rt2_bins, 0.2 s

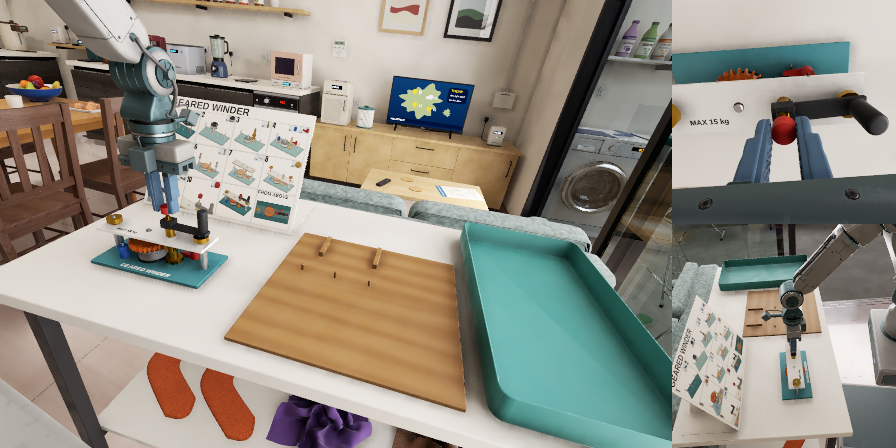R 475 161 132, 0 0 -100, 22 -98 0, 19. Camera 100 -329 406, 82 33 -46, 42 -90 10

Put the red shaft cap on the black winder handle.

0 128 128 127 128 128 128 233
